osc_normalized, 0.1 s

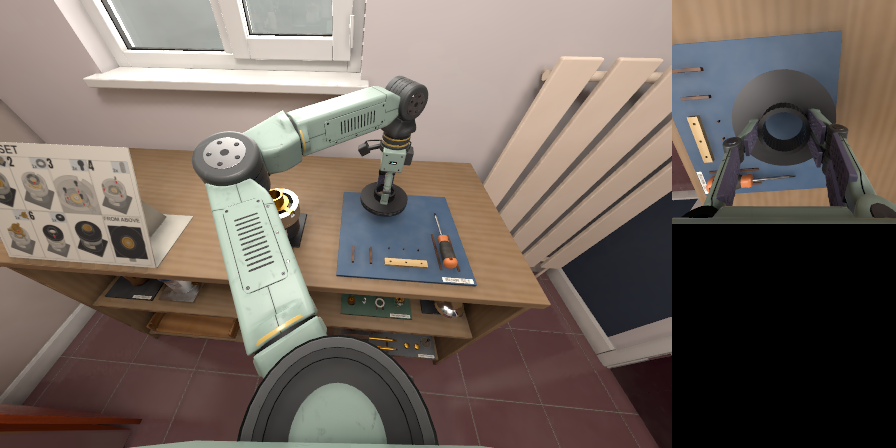R 737 -132 106, 1 0 -100, 99 -15 1, 59. Base. Camera 235 1 521, 67 1 -74, 1 -100 0

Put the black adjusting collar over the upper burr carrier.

[-0.029, 0.144, 0.072, -0.003, -0.002, 0.123, 0.20, 0.000, 0.000, 0.000]
